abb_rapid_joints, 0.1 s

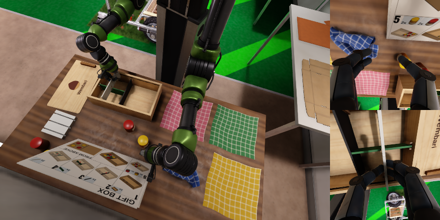R joints -7 -20 111 34 -98 81, 317 -144 107, 3 -9 -100, 32 -94 10, 0, tips 0 -8 144, 12 8 146, -12 8 146. L joints 20 11 86 40 -99 90, 528 310 154, 0 0 -100, 26 -97 0, 59, tips 0 39 145, 12 -37 146, -12 -37 146. Torso joints 790. Base. Camera 590 344 813, -38 -18 -91, -57 82 7
T_ROB_R: MoveAbsJ [-6.8,-19.6,110.9,34.0,-97.7,81.1], vmax, fine, tool0;
T_ROB_R: g_MoveTo 0.0;
T_ROB_R: Set_thumb [0.0,-8.3,144.5];
T_ROB_R: Set_index [11.5,7.7,146.2];
T_ROB_R: Set_middle [-11.5,7.7,146.3];
T_ROB_L: MoveAbsJ [20.2,11.5,85.9,40.4,-98.9,90.5], vmax, fine, tool0;
T_ROB_L: g_MoveTo 59.1;
T_ROB_L: Set_thumb [0.0,38.8,145.3];
T_ROB_L: Set_index [11.5,-37.4,146.5];
T_ROB_L: Set_middle [-11.5,-37.4,146.5];
Set_torso [790.0];
Set_base [0.0,0.0,0.0];

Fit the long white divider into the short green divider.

T_ROB_R: MoveAbsJ [-6.7,-19.5,109.8,33.9,-96.8,80.3], vmax, fine, tool0;
T_ROB_R: Set_thumb [0.0,12.3,133.7];
T_ROB_R: Set_index [11.5,-9.1,137.6];
T_ROB_R: Set_middle [-11.5,-9.6,137.3];
T_ROB_L: g_MoveTo 59.5;
T_ROB_L: Set_thumb [0.0,39.4,145.2];
T_ROB_L: Set_index [11.5,-37.8,146.5];
T_ROB_L: Set_middle [-11.5,-37.8,146.5];
Set_base [-0.1,0.0,0.0];
